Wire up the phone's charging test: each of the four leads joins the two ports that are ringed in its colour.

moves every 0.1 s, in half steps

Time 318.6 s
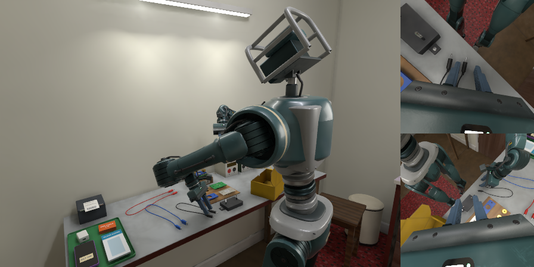C513 R527574525496573432400500506027e599563563 L504642485545587479458500409033e470567427

L500522500500508500500
L500506500
hold
hold
hold
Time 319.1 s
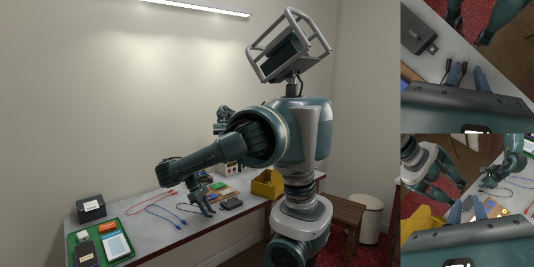C513 R527574525496573432400500506027e599563563 L504644485545587478456500410033e471568429

L500500500500498500495
L501504503
L501508506500498500494
L501510506
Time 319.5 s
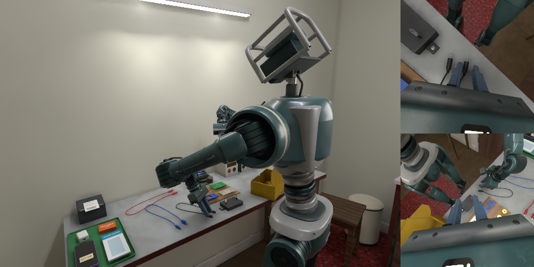C513 R527574525496573432400500506027e599563563 L504645486545587478457500410024e472568429

L501510503
L501510503
L500510500
L500510500
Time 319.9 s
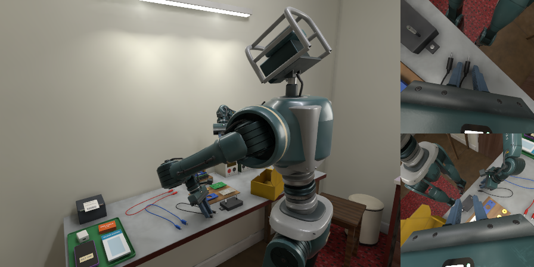C513 R527574525496573432400500506027e599563563 L504647486545587478457500410024e473570430

L500512500
L500512500
L500500500
hold
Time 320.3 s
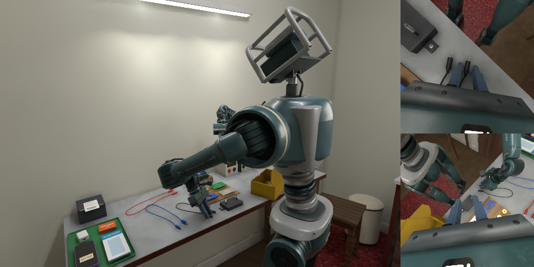C513 R527574525496573432400500506027e599563563 L504648486545587478457500410024e473570431

hold
hold
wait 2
L500500500500500500476
hold
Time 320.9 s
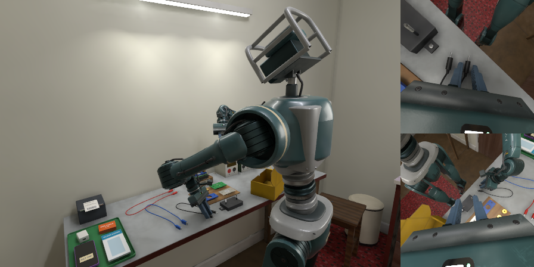C513 R527574525496573432400500506027e599563563 L504648486545587478457500410016e473570430

hold
hold
hold
hold
R489516484502492501500 L499476502500490500500
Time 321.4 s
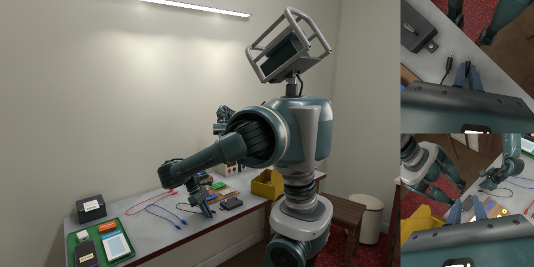C513 R527575525496573432400500506027e599563563 L504648486545587479458500409010e473570430

R476536466503482499500 L497448501500478500500
R463556449506474499500e443502486 L492428495500464500500
R456570438507466500503e429502477 L486424489500454500500
R455578432508462503500 L477436484501448498500
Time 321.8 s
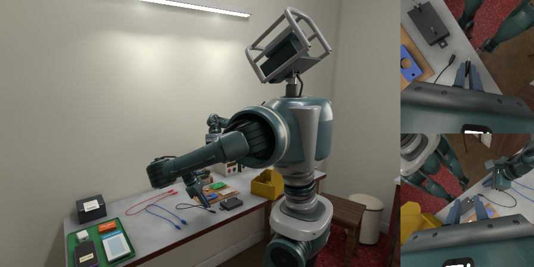C513 R518588513511576436401500483030e587564559 L502633485549587493486500401010e467564420

R454584429508458503500 L470456477499446497500
R461590431510454504500 L465470473499446497500
R469590436510452504500 L465474476500446500500
R481592448508448505500 L465478481500446500500
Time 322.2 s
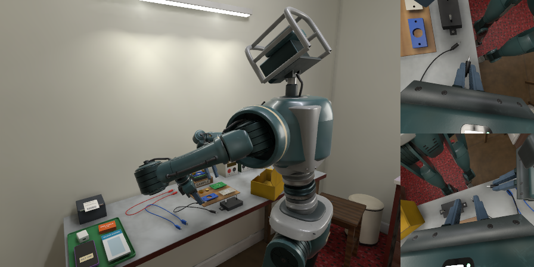C513 R510607498530580448414500450030e568568547 L494626479548587514527500404010e463559402

R488594462509446508503 L465482485500446500500
R493596481509446508500 L464486490500446500500
R495596497507446507500 L463486496500444500500
R497596505506450509500 L462488500500446500500
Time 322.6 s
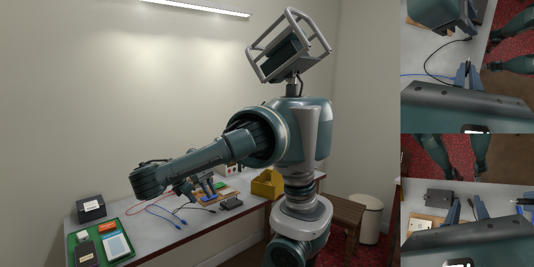C513 R509629494543584468441500419033e557571534 L486622478538587532564500423010e464556389

R497596508505458508500 L464490506500446500500
R500576504503474507500 L464494508500446500500e502486478
R499552502502486504500 L463494510500446500500
R499526502501494503500 L467494512500448500500
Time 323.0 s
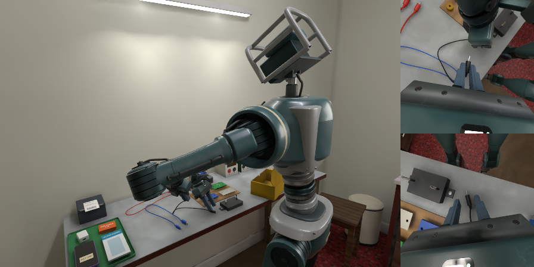C513 R509644495545586478456500410033e554574525 L478621480522587545589500455010e465553383

L470496514500452500500
L477498511500464500500
R500500500500500500500 L484498507500476500500
L493500503500488500500
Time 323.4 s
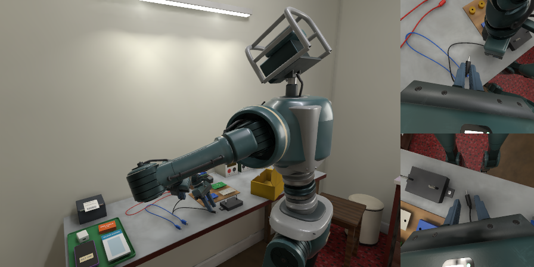C513 R509644495545587478456500410033e554574525 L474620482511587549597500478010e465553383

L497500501
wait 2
R500502500500496500492
R501506498500492500500
R499510497500492500500
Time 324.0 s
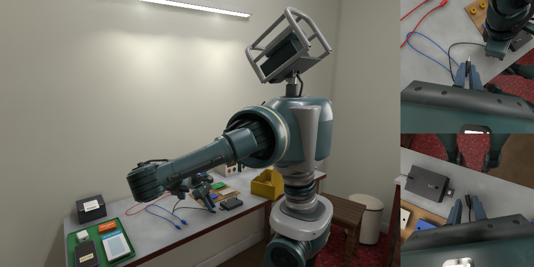C513 R509645495545587479459500409025e553574524 L474620482511587549598500478010e465554383

R500512500500494500500
R500510500
R500510500
R500512500
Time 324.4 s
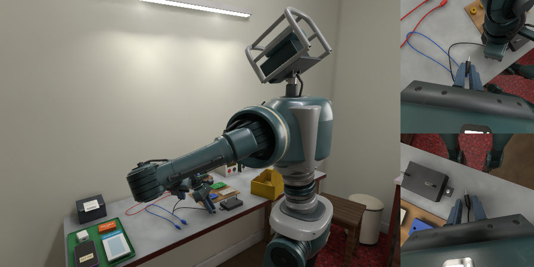C513 R509647495546587480461500408025e553574522 L474620482511587549598500478010e465554383

R500512500
R500500500
hold
hold
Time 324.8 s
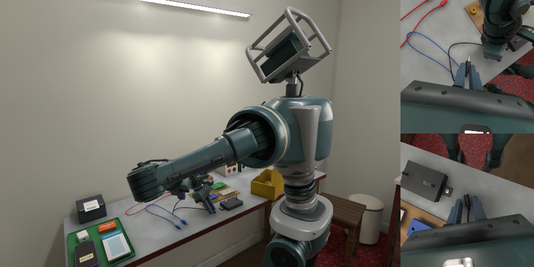C513 R509648495546587480461500408025e552575521 L474620482511587549598500478010e465554383

hold
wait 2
R500500500500500500475
hold
hold
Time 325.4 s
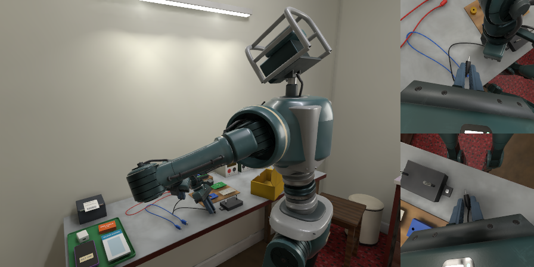C513 R509648495546587480461500408012e552575521 L474620482511587549598500478010e465554383

hold
hold
hold
R500476500500510500500
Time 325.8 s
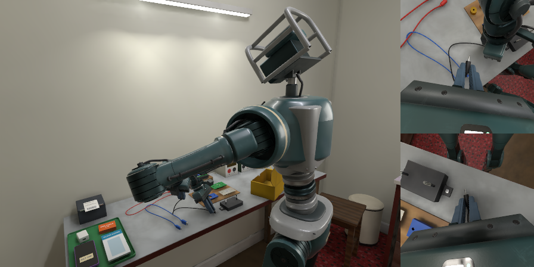C513 R509647495546587480460500408010e552575521 L474620482511587549598500478010e465554383

R499450502500522500500
R495430508500534500500
R492422514500544500500
R484426525500550500500
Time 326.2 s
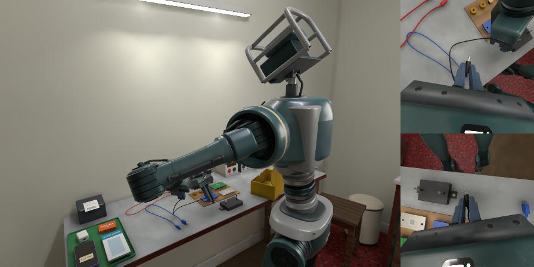C513 R507632497538587469437500423010e557572532 L474620482511587549598500478010e465554383

R478438536498552499500
R474450542498554499500
R470454545500554500500
R472454546500554500500
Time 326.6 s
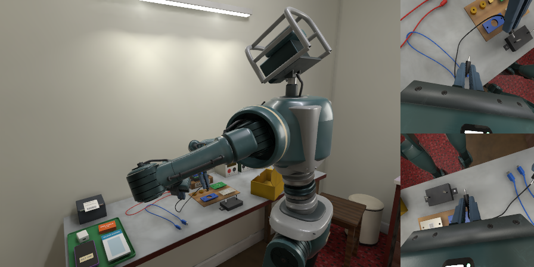C513 R501620507523587456411500454010e562568541 L474620482511587549598500478010e465554383

R473454544500554500500 L501498503500498500500
R472454546500554500500 L498486518500492500500
R472454546499552502500 L498472537500486500500
R472454546501554503500 L499458558500476500500
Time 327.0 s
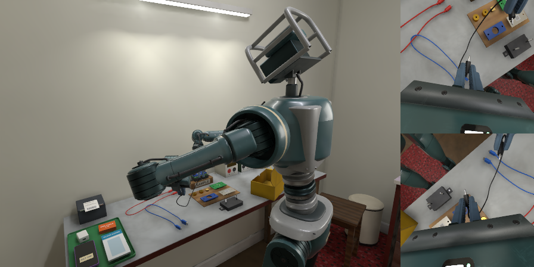C513 R495610517503586450400500493010e568565548 L473616487507587549599500486010e464554386

R472454546502554501500 L497448573500468500500
R472456546500552500500 L495440584502466501500
R472456546500552500500 L497438588502464501500
R472454546500554500500e519492514 L497438588500462500500
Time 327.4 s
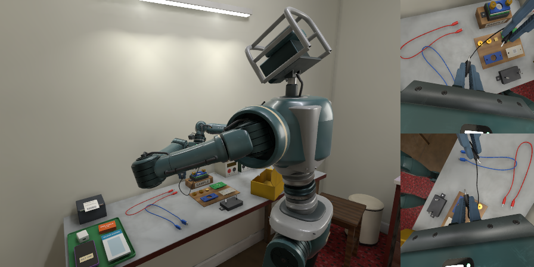C513 R489600527483587453406500533010e572561553 L473603505494586550599500512010e462554402

R473454547502554501500 L496436587500462500500
R475460541502548501500 L497442581502466501500
R477462537499544502500 L497450569502470501500
R482472529499534502500 L499464551500478500500
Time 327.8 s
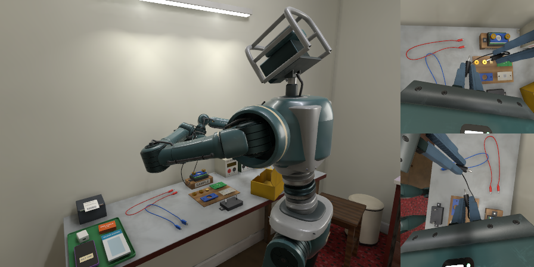C513 R484591536468586461423500564010e575559556 L472591522481586547593500536010e463551422

R488480519500522500500 L499476535500486500500
R495490508500512500500 L498486518
L500496504502498501500
R500500500
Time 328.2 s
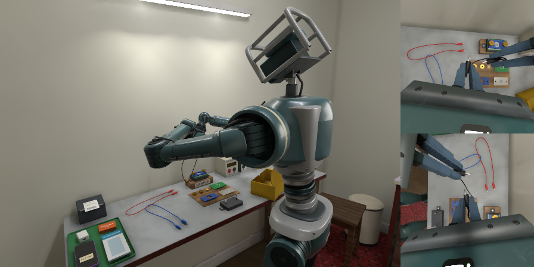C513 R483589538465586464429500570010e576558557 L472589525479586546591501540010e464549428

hold
hold
B500498498
B500493493
B499487486
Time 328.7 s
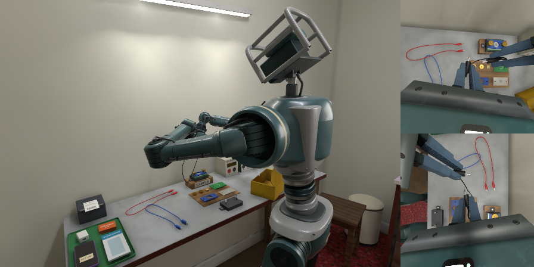C513 R484589539465586464429500570010e577558558 L473589527480586547592500540010e465549430

B498481479
B498476474
B498472470
B498469467
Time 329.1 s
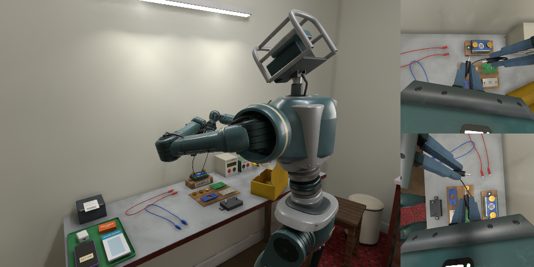C513 R499589554462586467435500576010e593558565 L487589542483586548595500532010e471549446

B497466464
B497465463
B497466463
B497467464
